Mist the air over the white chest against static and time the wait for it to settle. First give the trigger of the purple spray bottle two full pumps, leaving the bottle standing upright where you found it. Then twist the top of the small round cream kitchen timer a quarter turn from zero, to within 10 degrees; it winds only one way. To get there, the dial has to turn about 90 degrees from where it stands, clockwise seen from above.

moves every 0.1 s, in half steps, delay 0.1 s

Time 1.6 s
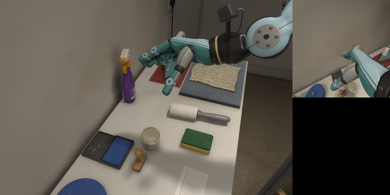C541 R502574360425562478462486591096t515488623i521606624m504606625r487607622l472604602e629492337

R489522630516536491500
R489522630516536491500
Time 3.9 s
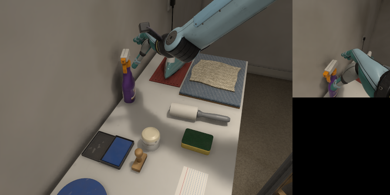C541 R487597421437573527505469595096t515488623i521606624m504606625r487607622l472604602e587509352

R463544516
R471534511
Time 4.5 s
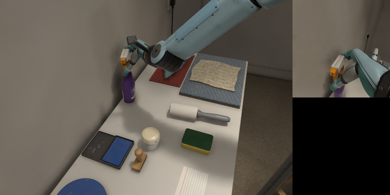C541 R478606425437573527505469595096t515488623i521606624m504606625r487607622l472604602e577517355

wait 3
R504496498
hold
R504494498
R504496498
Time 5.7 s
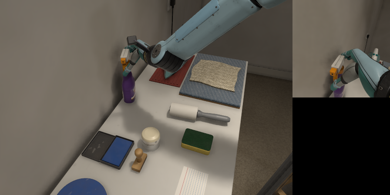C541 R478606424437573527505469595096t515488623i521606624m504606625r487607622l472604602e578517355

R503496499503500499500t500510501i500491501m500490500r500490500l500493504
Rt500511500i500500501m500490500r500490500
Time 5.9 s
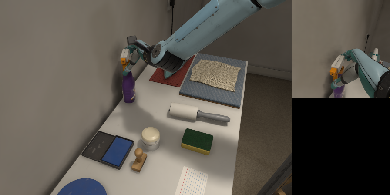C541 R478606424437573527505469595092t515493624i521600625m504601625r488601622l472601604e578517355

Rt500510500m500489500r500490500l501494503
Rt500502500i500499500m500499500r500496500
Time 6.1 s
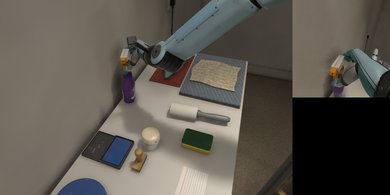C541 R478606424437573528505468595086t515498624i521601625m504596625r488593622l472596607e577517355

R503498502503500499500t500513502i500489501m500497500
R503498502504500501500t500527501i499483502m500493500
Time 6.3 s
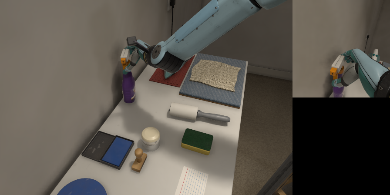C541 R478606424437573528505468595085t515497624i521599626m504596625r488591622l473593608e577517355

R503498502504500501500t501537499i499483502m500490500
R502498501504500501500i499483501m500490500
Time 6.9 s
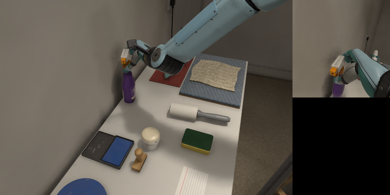C541 R478607425437572530505464593071t513507625i521593626m504592625r488591622l474589609e576518354

R503496499500500500500
hold
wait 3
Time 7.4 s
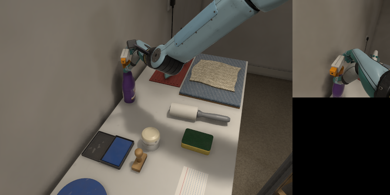C541 R478607425437572531505464593071t514507625i521593626m504592625r488591622l474588609e576518354

R503494499
Rt505527497i499483500
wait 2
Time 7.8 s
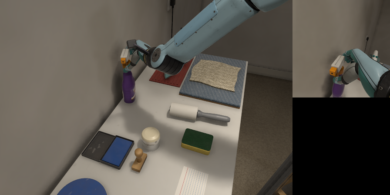C541 R478607425437572531505464593071t515507625i521593626m504592625r488591622l474588609e576518354

R504494498t502514500i500492501m500496500l499502500
R504494498497500501500t499500500i501500500m500501500l500501500
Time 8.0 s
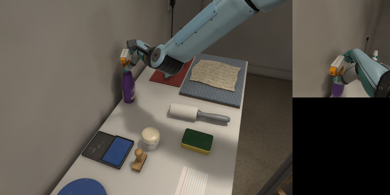C541 R478607425437572531505464593071t515507625i521593626m504592625r488591622l474588609e576518354

R505494496494500501500t499500500i500501500r500501500
R504494498494500501500t499503500
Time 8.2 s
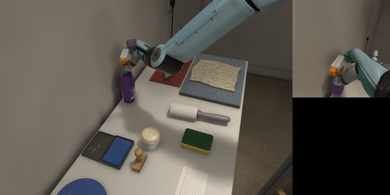C541 R478606425437572530505465594080t515500625i521595625m503595625r488591622l473590609e576518354

R504496498494500501500t499506501i500499501m500499500r500502500l500501500
R502496497t499506501m500499500r500502500
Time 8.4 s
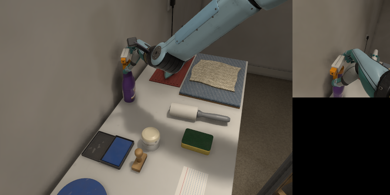C541 R479606425437572529505467594083t515498624i521597625m503596625r488592622l473589609e577517355

R502496497497500501500t498503501i500501501m501503500r500506500l500505498
R502496497497500501500t499497500i500504500m501508500r500511500l499511495
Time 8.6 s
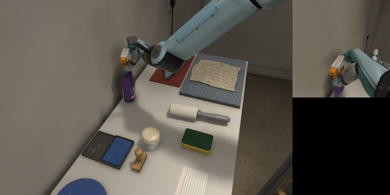C541 R479606425437572528505468595085t515498625i521598626m503597625r488593622l473589609e577517355

Rt499491499i500506499m501511500l500510496
Rt500489497i500505498m500508500r500507500
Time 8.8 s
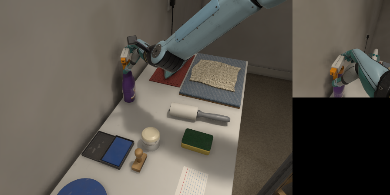C541 R479606425437572527505469595091t514496625i521603625m504602625r487601622l473595607e578517355

Rt501493498m500502500r500505500l499507497
Ri500503499l498506497
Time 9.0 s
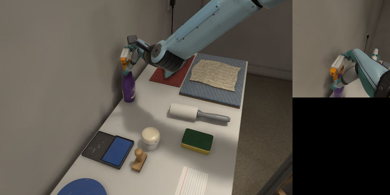C541 R479606425437572527505469595096t514489623i521605624m504608625r487605622l473599605e578517355

hold
hold
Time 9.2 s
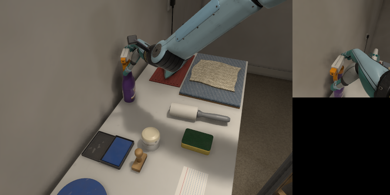C541 R479606425437573527505469595096t515488623i521608624m504607625r487607622l472604603e578517355

hold
Rt500508502i500497501m500498500r500498500l500499501
R503498499t500511502i500493502m500495500r500495500l501496502
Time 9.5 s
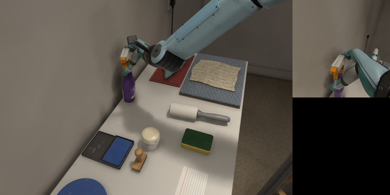C541 R479606425437573527505469595096t515488623i521608623m504606625r487607622l472604602e578517355

Rt500513501i500490502m500492500r500492500l501494503
R503498499503500499500t500512500i500497501m500490500r500490500l500493503
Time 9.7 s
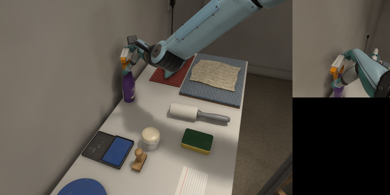C541 R479606425437573527505469595088t515498625i521602625m504601625r487602622l472600604e578517355

Rt500511500m500490500r500490500l500495503
Rt500502500i500497501m499500500r500495500
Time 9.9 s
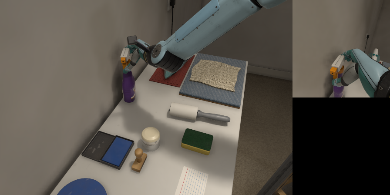C541 R479606425437572527505468595086t516500624i521603625m504598625r487597622l472597606e578517355

R503496499503500499500t500513501i499487502m500497500
R503498499504500501500t500527500i499480503m500493501
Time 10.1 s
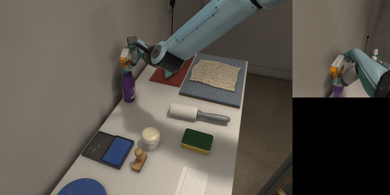C541 R479606425437572528505468595086t516500624i521602625m504599625r488593622l472596607e577517355

R502498501t501537496i499479502m501490500
R502498501504500501500t501535496i500482502
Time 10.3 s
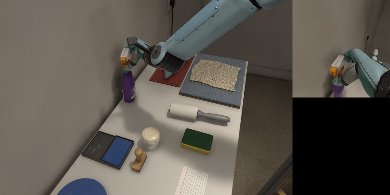C541 R479606425437572529505466594075t514506625i521597626m504596625r488593622l472595607e577517354

R502496501504500501500t504532495i499480501m500489499r500498500l500498501
R503496499t506530495i499478500m500487499r500496500l500496502
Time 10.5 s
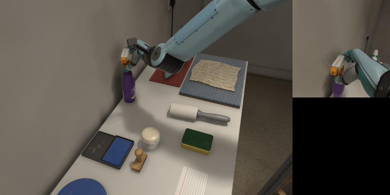C541 R478606425437572530505466594072t513509625i521596626m505596625r488593622l472595607e577517354

R504496501503500499500i499479500
Rt505532495
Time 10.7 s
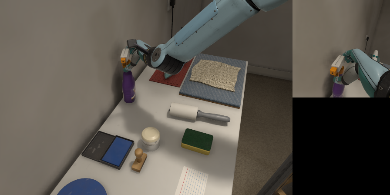C541 R478606425437571530505465593071t514508625i521594626m504594625r488590622l472592608e576518354

hold
hold
R503494499497500501500t502517499i500491501m500495500
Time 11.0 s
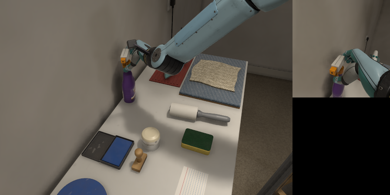C541 R479606425437572531504464593071t515508625i521594625m504594625r488589622l472591608e576518354

Rt499500500i500500501m500500501
R502494497494500501500t500499500i500501500m500501500r500501500l500501500
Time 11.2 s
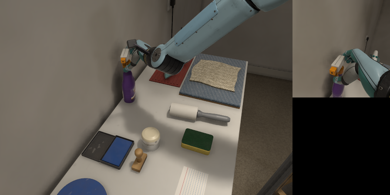C541 R478606425437572530505465593076t515505625i521596625m504595625r488589622l472591608e577518354

R502494497494500501500
R502496497494500501500t499505500i500498500m500499499r500502500l500502499
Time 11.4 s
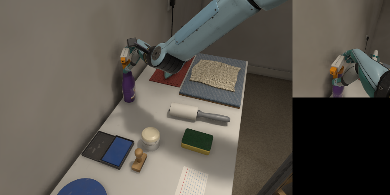C541 R478606425437572529505466594083t516500624i521598625m504597625r488590622l472592608e577517354

R502498497494500501500i500499501m500499500r500502500
Rt498503500i500501501m501503500r500505500l500506498
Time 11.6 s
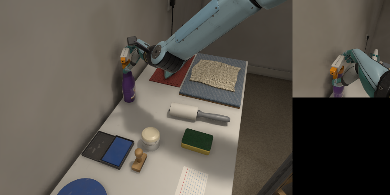C541 R478606425437572527505468595084t516500624i521599625m504598625r488591622l473591609e577517355

Rt499497500i500501501m501506500r500508500l499509496
Rt499491500i500503500m500510500r500510500l499509496
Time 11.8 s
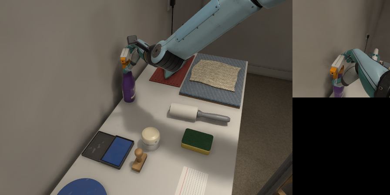C541 R478606425437573527505469595086t515500624i521602625m504600625r487594622l473593608e578517355

Rt500488498i500504498m500507500r500508500l499509495
Rt500491498i500503498m500502500r500507500
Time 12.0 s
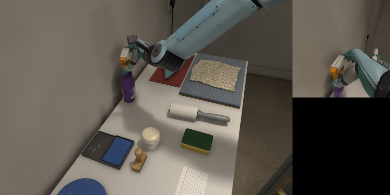C541 R478606425437573527505469595096t514491624i521605624m504607625r487602622l472599605e578517355

Rt501496499i500503499m500499500r500505500l500506497
R503496499i500501500
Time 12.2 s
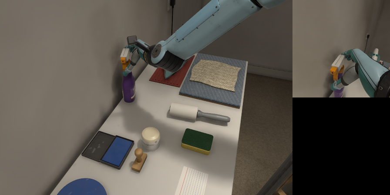C541 R478606424437573527505469595096t515488623i521606623m504607625r487605622l472600604e578517355

Ri500499501
R520478492
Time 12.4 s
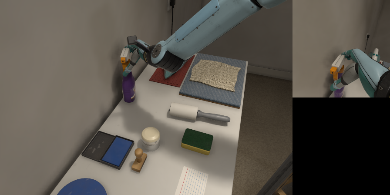C541 R478606425437573527505469595096t515487623i521607624m504607625r487607622l472604603e578517355

R541456479
R564440456
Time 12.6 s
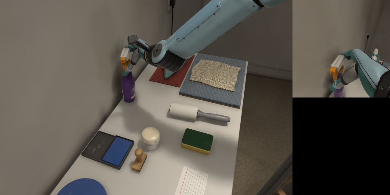C541 R480605424437573527505469595096t515487623i521607624m504607625r487607622l472604602e578516355

R576440431i500499500
R575460411502498497500
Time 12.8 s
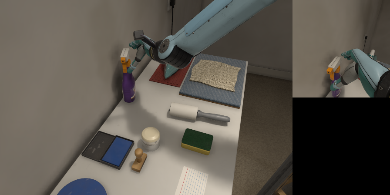C541 R485600420437572527505469595096t515487623i521606624m504607625r487607622l472604602e583512352

R565484401503494495500
R547504409506484487500
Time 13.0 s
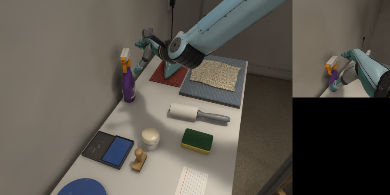C541 R491597413437573527504468595096t515487623i521605624m504607625r487607622l472604602e590507349

R532512425511474481500
R520512441515466474500
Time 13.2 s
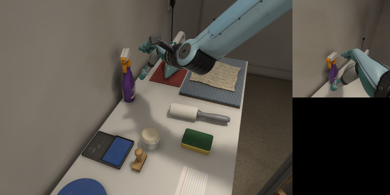C541 R494597405438574525499467594096t515487623i521606624m504607625r487607622l472604602e594505346

R513514449516462472500
R511514452516462472500
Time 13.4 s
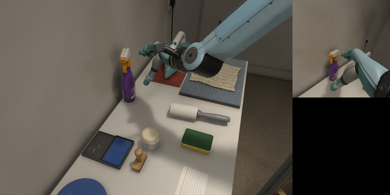C541 R496599399443579522483462591096t515487623i521606624m504607625r487607622l472604602e597503344

R510514453518462474500
R510516453519462472500
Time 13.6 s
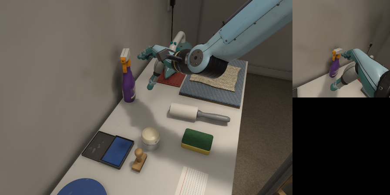C541 R497601395447582520471460587096t515487623i521606624m504607625r487607622l472604602e598502343

R510518453519462472500
R508518452516462472500
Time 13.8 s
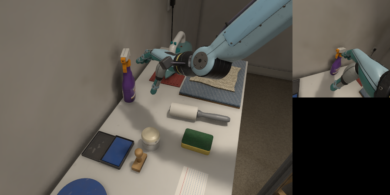C541 R497602392450585519461458582096t515487623i521606624m504607625r487607622l472604602e599502343

R505518453516462472500
R505520453516462472500
